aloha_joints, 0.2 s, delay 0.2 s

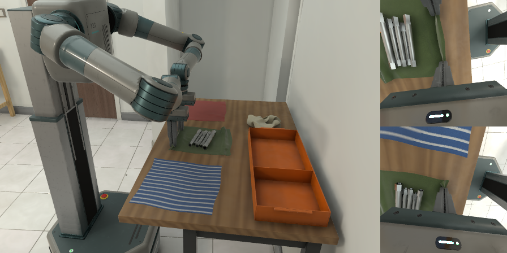R joints 72 28 -105 124 63 -79 13, 416 -77 14, 0 3 -100, -100 5 0, 2. L joints 68 29 -98 123 -117 83 4, 422 72 14, -1 -4 -100, -100 4 0, 2. Torso joints 773. Base. Camera 639 -1117 625, -13 88 -45, 99 14 -1
[1.184, 0.502, -1.717, 2.143, -2.039, 1.447, 0.072, 0.02, 1.265, 0.495, -1.826, 2.167, 1.108, -1.374, 0.229, 0.02, 0.773, 0.000, 0.000, 0.000]

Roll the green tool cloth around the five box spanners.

[1.231, 0.501, -1.672, 2.085, -1.898, 1.456, -0.006, 0.00, 1.310, 0.508, -1.781, 2.102, 1.271, -1.362, 0.118, 0.00, 0.773, 0.000, 0.000, 0.000]
